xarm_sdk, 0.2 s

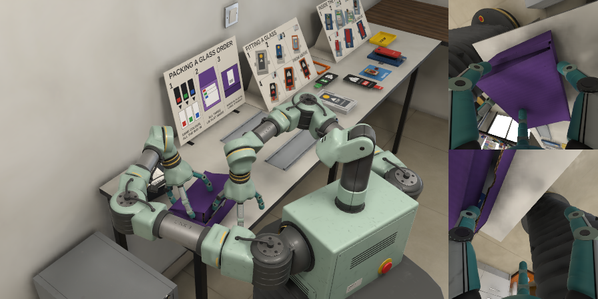R 356 78 92, -1 0 -100, -88 -47 1, 142, tips 0 -85 146, 71 41 146, -71 41 146. L 495 165 91, -26 -23 -94, 80 49 -34, 122, tips 0 69 147, 58 -33 147, -61 -37 147. Base. Camera -510 704 1134, 67 -44 -60, -55 -83 0
right.set_servo_cartesian([355.9, 77.5, 91.6, 179.4, 0.1, -62.2])
right.set_gripper_position(850)
right.move_thumb(0.0, -84.6, 145.7)
right.move_index(70.8, 40.7, 146.5)
right.move_middle(-71.4, 40.7, 146.2)
left.set_servo_cartesian([494.9, 164.9, 90.8, -159.9, 3.3, 122.8])
left.set_gripper_position(732)
left.move_thumb(0.0, 69.4, 146.9)
left.move_index(57.8, -33.1, 147.3)
left.move_middle(-61.4, -36.8, 146.5)
base.move(0.0, 0.0, 0.0)

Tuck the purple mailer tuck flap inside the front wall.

right.set_servo_cartesian([342.1, 66.8, 93.5, 179.8, 0.2, -61.9])
right.move_thumb(0.0, -95.1, 140.2)
right.move_index(71.1, 40.8, 146.3)
right.move_middle(-71.1, 41.0, 146.0)
left.set_servo_cartesian([493.6, 162.8, 84.2, -164.0, 0.3, 119.2])
left.set_gripper_position(643)
left.move_thumb(0.0, 62.6, 147.9)
left.move_index(52.9, -30.7, 148.1)
left.move_middle(-53.3, -30.2, 148.8)
base.move(0.0, -0.1, 0.0)
